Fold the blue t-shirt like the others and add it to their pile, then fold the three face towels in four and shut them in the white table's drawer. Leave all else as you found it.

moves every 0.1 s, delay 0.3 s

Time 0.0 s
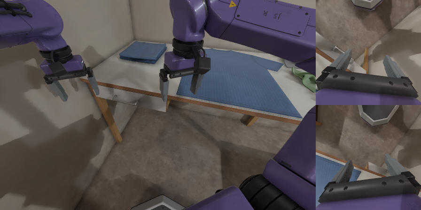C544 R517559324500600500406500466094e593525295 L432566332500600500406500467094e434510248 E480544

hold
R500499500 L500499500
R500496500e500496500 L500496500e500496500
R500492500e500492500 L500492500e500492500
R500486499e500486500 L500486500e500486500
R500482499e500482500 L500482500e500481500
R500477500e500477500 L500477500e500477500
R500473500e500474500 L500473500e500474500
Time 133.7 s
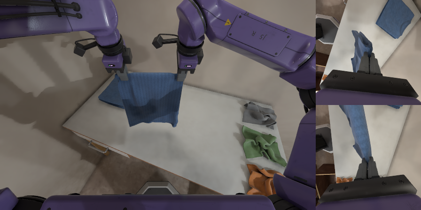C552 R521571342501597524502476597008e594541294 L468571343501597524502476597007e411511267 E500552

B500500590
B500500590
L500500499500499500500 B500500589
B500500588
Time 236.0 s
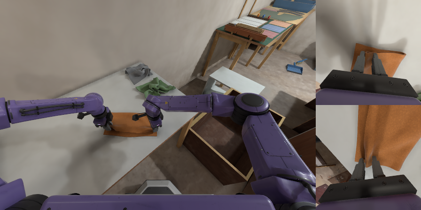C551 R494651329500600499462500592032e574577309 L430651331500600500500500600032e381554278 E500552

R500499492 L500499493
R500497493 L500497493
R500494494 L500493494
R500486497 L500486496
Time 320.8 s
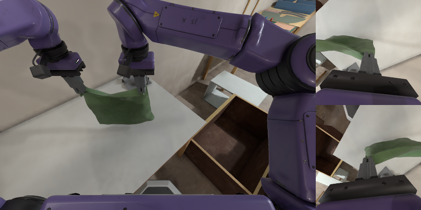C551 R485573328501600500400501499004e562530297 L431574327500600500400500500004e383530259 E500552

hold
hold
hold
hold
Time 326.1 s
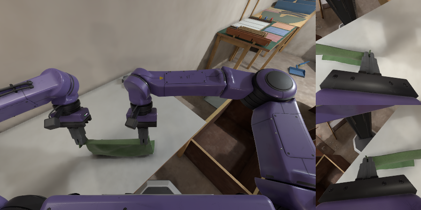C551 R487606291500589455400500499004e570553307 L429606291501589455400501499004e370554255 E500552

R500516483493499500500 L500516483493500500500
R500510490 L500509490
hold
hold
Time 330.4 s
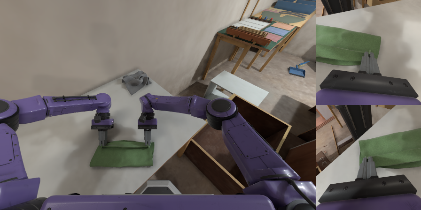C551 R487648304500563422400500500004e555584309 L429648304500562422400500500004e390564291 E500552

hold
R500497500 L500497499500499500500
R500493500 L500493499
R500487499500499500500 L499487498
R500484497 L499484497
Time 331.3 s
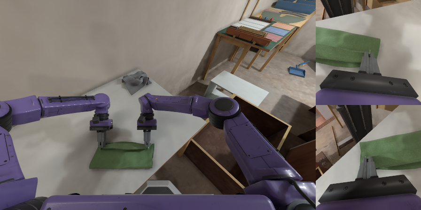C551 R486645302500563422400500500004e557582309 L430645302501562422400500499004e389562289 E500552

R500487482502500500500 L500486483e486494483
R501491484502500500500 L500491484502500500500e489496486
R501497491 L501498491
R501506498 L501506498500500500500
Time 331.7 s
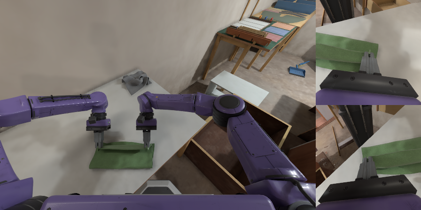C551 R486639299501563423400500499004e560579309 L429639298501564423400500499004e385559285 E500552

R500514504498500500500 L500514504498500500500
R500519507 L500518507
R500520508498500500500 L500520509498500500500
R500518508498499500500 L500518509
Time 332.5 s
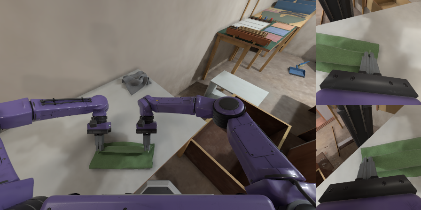C551 R487644297501563422400500499004e560582309 L430644297500563422400500499004e386561286 E500552

hold
hold
hold
R501496500 L500495499
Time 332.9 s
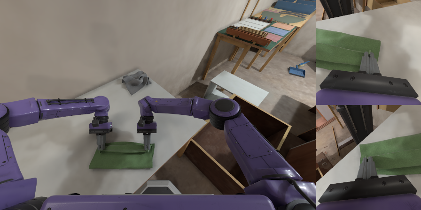C551 R487647299501562421400500499004e558584309 L430647298501562421400500499004e388563288 E500552

R501491499501500500500 L500490499501500500500e496496495
R501483499 L500483498e494492492
R500478497502500500500 L500478498502500500500e492489489
R500475496502500500500 L500475497502500500500e492489489
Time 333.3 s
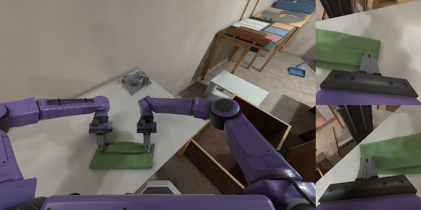C551 R487647299501562421400500499004e558584309 L430646298501562422400500499004e388563288 E500552

R500475495502499500500 L500475496502501500500
R501475494502500500500 L501476494502501500500
R500476494502500500500 L500476494
R500476493503500500500 L500476493502500500500
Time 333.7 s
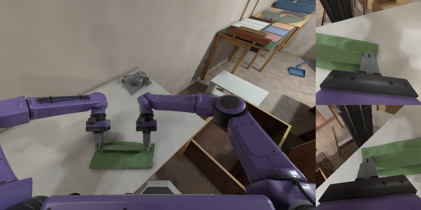C551 R487639298500564423400500500004e560580310 L429639298501564423400500499004e385559285 E500552

R500477492503500500500 L500476492503500500500
R500475490504499500500 L501476490504500500500
R501475488504499500500 L501476488504500500500
R501475485504499500500 L500476485504500500500e488495478
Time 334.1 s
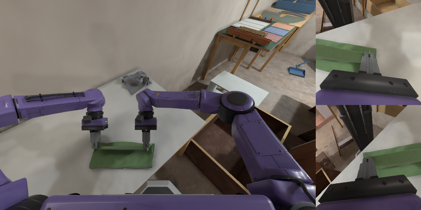C551 R487632296500566425400500500004e563576310 L429632296500566425400500500004e382555281 E500552

R501477483504500500500 L500477484503500500500
R500480481504500500500 L500479482503500500500
R500483481504500500500 L500483481503499500500
R500488479504499500500 L500488479504499501500
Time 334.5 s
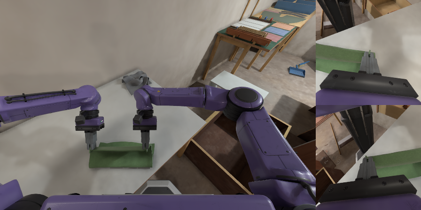C551 R487624292501570428400500499004e566571310 L429624292500570429400500500004e379552274 E500552

R500492479504500500500 L500493478504500501500
R501496477504500500500 L500496476504500500500
R501498475504500501500 L501498475504500500500
R501501475 L501501475
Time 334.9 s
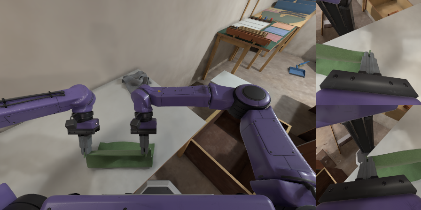C551 R487618286501573432400500499004e569569310 L430618285500573432400500499004e375551266 E500552

R500504475502499500500 L501504476502500500500
R500506480 L500506480
R500507485 L500507485
R500505491500500500500
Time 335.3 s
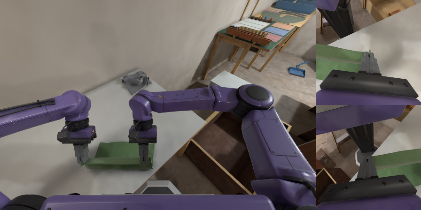C551 R487618278500576435400500500004e570568310 L430618277500576435400500500004e370555258 E500552

hold
hold
hold
hold
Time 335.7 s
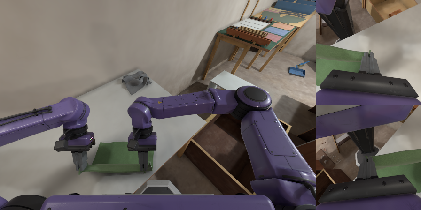C551 R487620273500576436400500499004e570570310 L430620272500577436400500500004e368560253 E500552

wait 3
R500503505499500500500 L500502503499500500500
R500506509498500500500 L500506508498500501500e503494511
R500511516496500500500 L500511515497499501500
R500514520496499500500 L500515520496499500500
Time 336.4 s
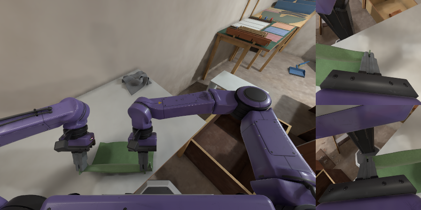C551 R487620272500576436400500500004e570570310 L430620272500576436400500500004e368560253 E500552

R500517523495500500500 L501518522495499500500
R500519522495500500500 L501519522495500500500
R501521521496500500500 L500521521496500500500
R501522520496499500500 L500522520497500500500
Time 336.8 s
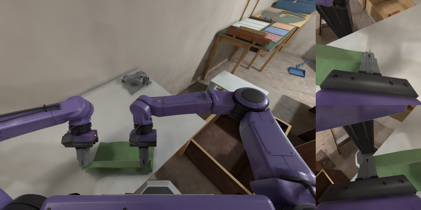C551 R487623278500574432400500500004e570572310 L430623277500574432400500500004e370557259 E500552

R501523519497499500500 L500523520497499500500
R500523519496500500500 L500523519497499500500
R500523519496500500500 L500522520496499500500e513509525
R500523520496500500500 L500522520
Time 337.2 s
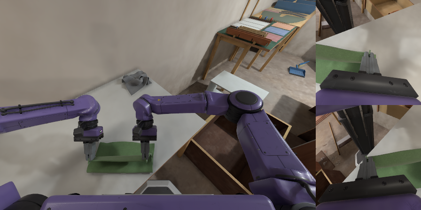C551 R487630285500570428400500500004e568575310 L430630284500570428400499500004e375555269 E500552

R500523520496500500500 L500522520497500500500
R500522520497500500500 L500522520497500500500
R500521521497500500500 L500521520496500500500
R500520520497500500500 L500520521
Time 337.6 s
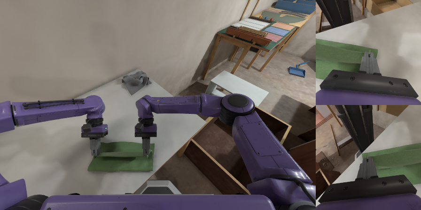C551 R487638291500566425400500500004e565579310 L430638291500566425400499500004e380557278 E500552

R500517518 L500517518498499500500
R500513514 L500513514
R500507508499499500500 L500508508
L500504504500500500500
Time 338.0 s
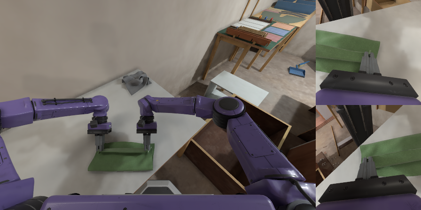C551 R487645298500563422400500500004e560582309 L430645297500563422400499500004e386560287 E500552

R501501501 L500501501
hold
hold
R500500500
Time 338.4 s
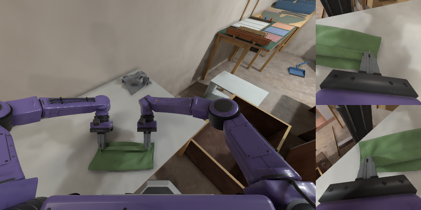C551 R487647301501562422400500499004e557584309 L430648300500563422400500499004e389563290 E500552

R500500500500501500510 L500500500500500500511
R499500500500502500500
R501500501500503500510 L499500501500500500511
R503500502500503500500 L497500502
R505500505500503500506 L494499505500500500506
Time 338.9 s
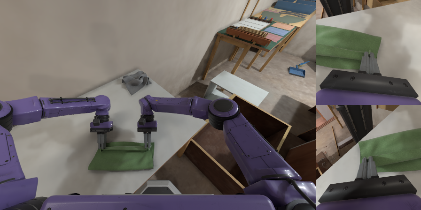C551 R487648301500562422400500500014e557584309 L430648300500562422400500500013e389562290 E500552

R506499508500503500500 L493499508
R505498511500504500500 L495497511
R503495513500504500500 L497496513e504502504
R501491513500504500500 L499491513
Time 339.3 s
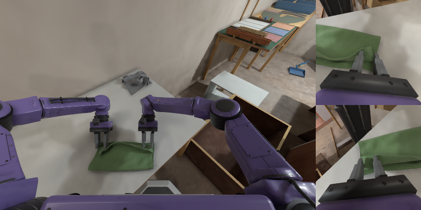C551 R487648302498562422400500503030e559584309 L429648301500562422400500500030e389563290 E500552

R500485512500503500500 L500486512
R499478509500503500500 L500478508
R499471505500503500500 L500471505
R499472501500503500500 L500472501
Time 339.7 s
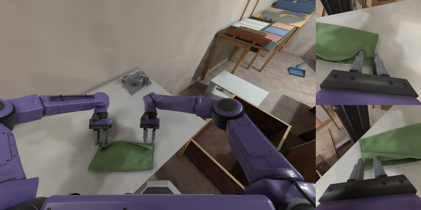C551 R488646305494562422400500507030e560583309 L427646305500562422400500500030e390562291 E500552

R500481499 L500481500
R500492499500501500500
hold
hold
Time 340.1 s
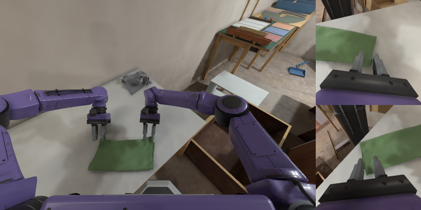C551 R488638308492562422401500511030e562580310 L427638307500563422400500500030e390558290 E500552

hold
R505497501502501499500 L505500499503500500503
R511494502505501498500 L511499497507500500509e494499494
R519490505509502496500 L519499496512500500500e489499489
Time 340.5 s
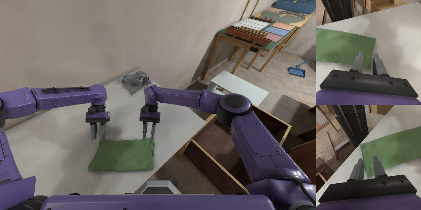C551 R488636308491562422401500512030e563579310 L427636307500563422400500500030e390556289 E500552

R526487505511503494500 L525499494516500500506
R530485506513504492500 L528500493518500500500
R533485507513504492500 L528500492519500500506
R534486507514504492500 L527500492520500499500
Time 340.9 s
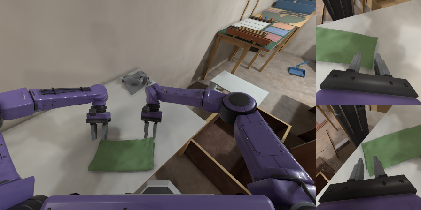C551 R491635308491566425401502513030e567576310 L430636306500567426400500500039e389556288 E500552

R535487508514504492500 L525500492520500499506
R535487507514504492500 L524500492520500499500
R536487508513504492503 L523500492519500500500e491500489
R537487508514505493500 L521500491518500500500e491499489
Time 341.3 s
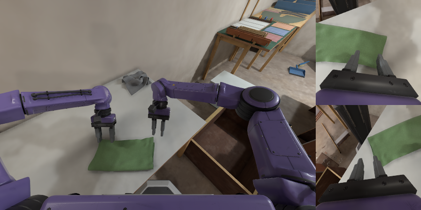C551 R501630311494577436402508518030e577569308 L439636304499581442400499500051e385554284 E500552

R538487509514506494500 L520501491517499499500
R540487509516507495500 L520504490516499499500
R542488509516508496500 L520507490515500499500
R543488508517509496500 L519510490515500500500
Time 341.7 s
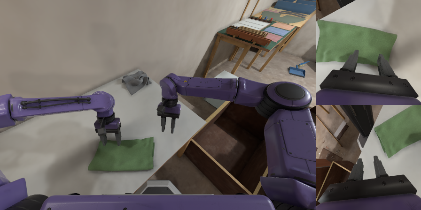C551 R513626313498587450404513525033e588561304 L447636301499592461400499500057e382553280 E500552

R543489508516509497500 L517512490515500500500
R543490508517509497500 L513514492514500500500
R542491508516509497500 L510515493513500500500
R540493507516510497500 L507518495511500500500e502508506
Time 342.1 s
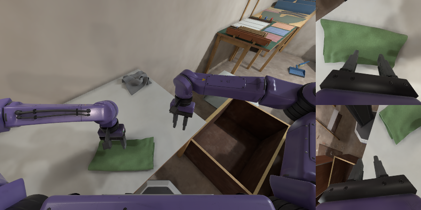C551 R527622316499594467407511536033e601556296 L453638298500598478400500500057e382553279 E500552

R538494506516510498500 L505520496509500500500
R532496505514509498500 L503519497506500499500
R525497503511507499500 L501516499504500499500
R514498502506504499500 L500510499
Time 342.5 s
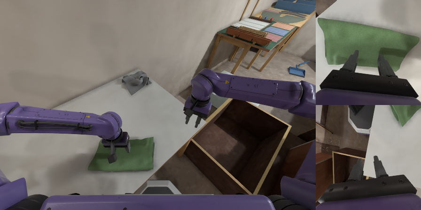C551 R541618319499599486412506548033e613554285 L457643296500600494400499500057e383553281 E500552

hold
hold
R500500500
hold
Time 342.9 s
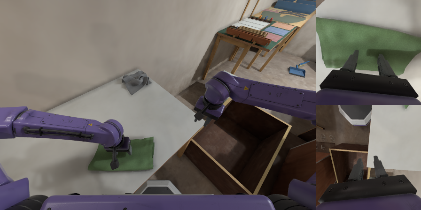C551 R550617320499600500417499556033e621555276 L458649295500600499400500499057e384556283 E500552

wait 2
L500501500
R500500500 L500505500
L500510500
L500510500
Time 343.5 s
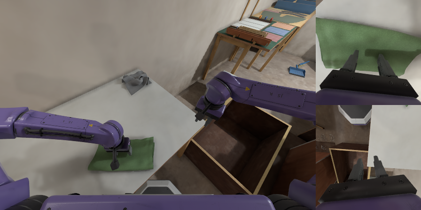C551 R550617320500600500417500556033e621555276 L458649295500600500400500499057e384556283 E500552

L500508500
L500505500
L500504500
L500504500
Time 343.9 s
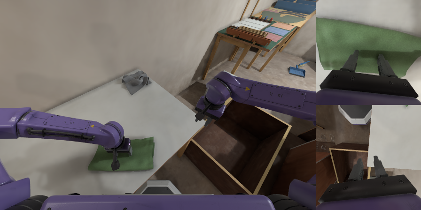C551 R550617320500600500417500556033e621555276 L458651295500600500400500500057e384557284 E500552

L500504500
hold
L500502500500500500493
hold
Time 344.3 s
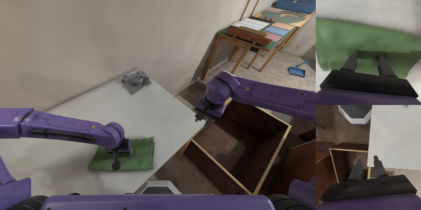C551 R550617320500600500417500556033e621555276 L458653295500600500400500499057e385557284 E500552

L500503500
hold
L499502500500500500494
hold
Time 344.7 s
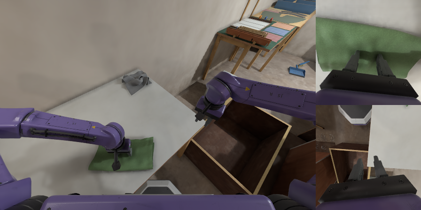C551 R550617320500600500417500556033e621555276 L458653295500600500400500499050e385557285 E500552

L499503500500500500493
hold
L500502500500500500493
hold
